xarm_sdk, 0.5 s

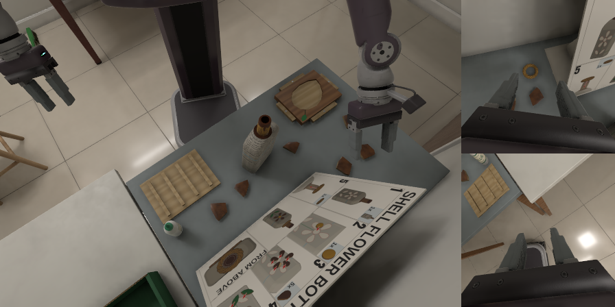R 347 -354 178, 42 15 -89, 0 -99 -16, 44. L 615 365 142, 65 6 -76, 2 -100 -6, 68. Base. Camera 780 1 675, -39 6 -92, 20 98 -2
right.set_servo_cartesian([347.1, -353.5, 177.7, -169.6, -24.6, -4.4])
right.set_gripper_position(397)
left.set_servo_cartesian([615.1, 365.5, 142.2, -175.6, -40.3, -1.6])
left.set_gripper_position(613)
base.move(0.0, 0.0, 0.0)

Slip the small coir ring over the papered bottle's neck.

right.set_servo_cartesian([347.7, -353.1, 177.5, -169.5, -24.6, -4.5])
left.set_servo_cartesian([645.5, 400.8, 77.4, -179.7, -40.2, -4.6])
base.move(0.1, -0.1, 0.0)
